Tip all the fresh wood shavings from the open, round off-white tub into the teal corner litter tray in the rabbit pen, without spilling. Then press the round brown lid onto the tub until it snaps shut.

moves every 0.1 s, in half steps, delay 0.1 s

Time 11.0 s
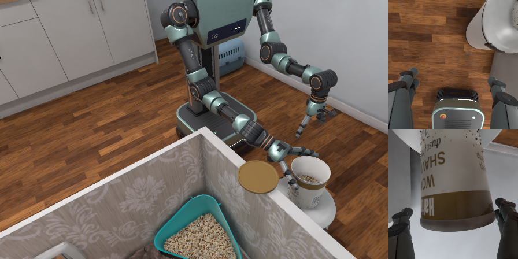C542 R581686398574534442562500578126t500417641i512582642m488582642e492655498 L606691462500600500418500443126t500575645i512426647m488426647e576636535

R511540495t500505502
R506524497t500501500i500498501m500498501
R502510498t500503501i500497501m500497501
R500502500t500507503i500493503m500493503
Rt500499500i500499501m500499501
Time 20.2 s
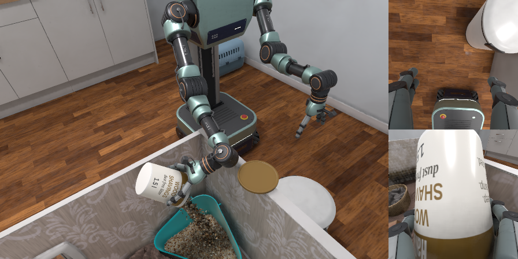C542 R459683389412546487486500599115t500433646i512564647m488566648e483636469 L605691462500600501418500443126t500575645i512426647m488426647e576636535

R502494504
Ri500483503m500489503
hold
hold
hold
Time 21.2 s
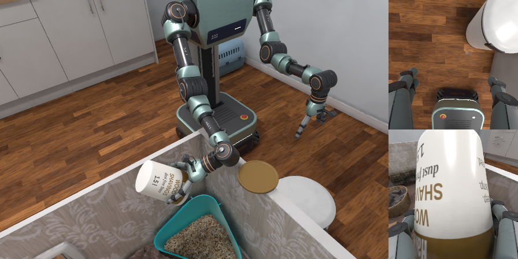C542 R459683390412546487485500599115t500433646i512565647m488566648e483637470 L605691462500600501418500443126t500575645i512426647m488426647e576636535

hold
hold
R504494498496502496500
R511492495495502489500
R517490490494502479500
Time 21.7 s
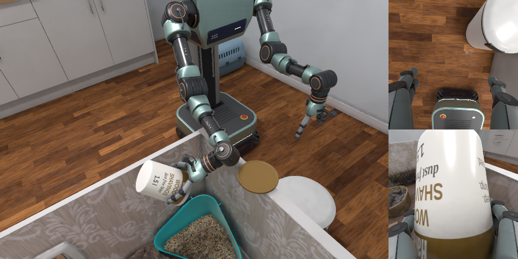C542 R460682389413548487486502599115t500433646i512565647m488566648e483636470 L605691462500600501418500443126t500575645i512426647m488426647e576636535

R521490488493504471500
R526486485491504467500
R528484485492504465500
R528480485492504461500
R528478487494502461500
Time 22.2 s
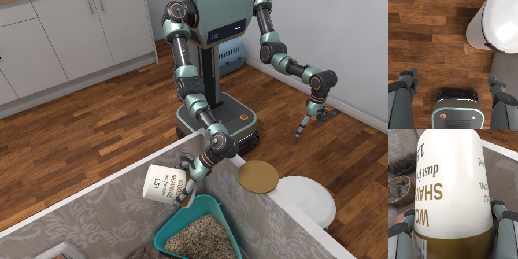C542 R466680385429569486492512599115t500433646i512565647m488566648e480635468 L605691462500600501418500443126t500575645i512426647m488426647e576636535

R527474489494502463500
R529472491492502463500
R529470495492500463500
R530468499492500463500
R532464501492500461500
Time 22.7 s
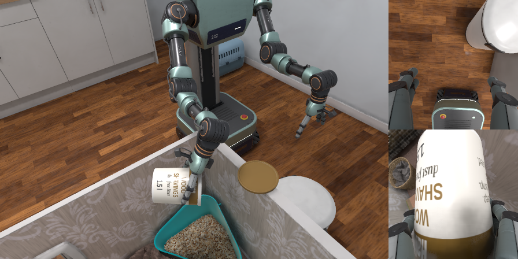C542 R476674382461590480500521598115t500433646i512565647m488566648e471635467 L605691462500600501418500443126t500575645i512426647m488426647e576636535

R536460504492500463500
R540456506492500463500t500516503i500482502m500488503
R543454509492500463500
R547450511494500461500
R553446514494500461500
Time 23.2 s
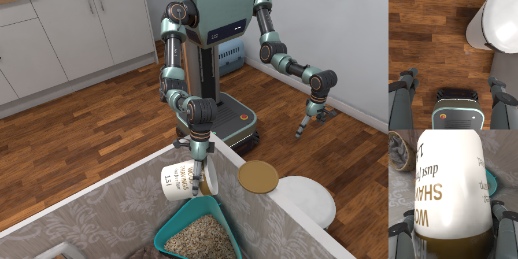C542 R488663383494596473508527596115t500432646i512564647m488566648e462635467 L605691462500600501418500443126t500575645i512426647m488426647e576636535

R559442516492500463500
R568438519492502463500
R578434520494504463500
R584438521494504463500
R590440522494504463500
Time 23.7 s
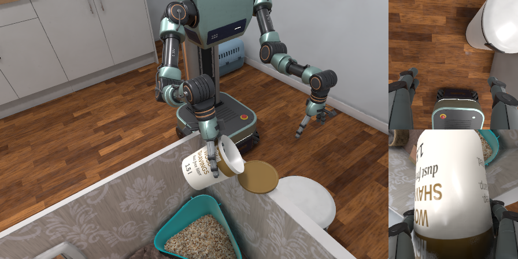C542 R506648387522592467519529594115t500432646i512564647m488566648e459634467 L605691462500600501418500443126t500575645i512426647m488426647e576636535

R592444522496504465500
R594452522495504467500
R600462523495506467500
R604474523495506467500
R604486521497506470500
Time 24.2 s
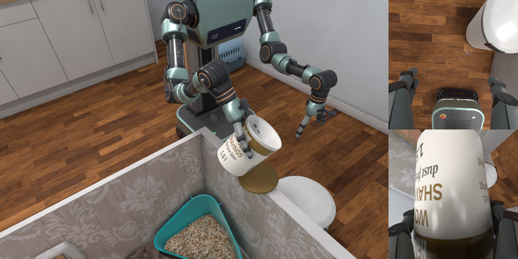C542 R532636392548579461533525591115t500432646i512564647m488566648e468637468 L605691462500600501418500443126t500575645i512426647m488426647e576636535

R606498521497506470500
R607508519497506468500
R605520519497508468500
R599534518497508468500
R589556515495510469500
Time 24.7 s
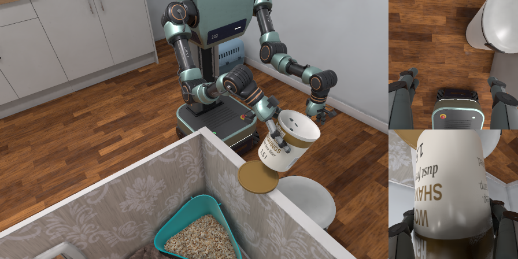C542 R564639397567559455546515588115t500432646i512564647m488565648e487646480 L605691462500600501418500443126t500575645i512426647m488426647e576636535

R575574510495510471500
R558590506497510474500
R540600502497510476500
R530608503496510479500
R522606504496510481500
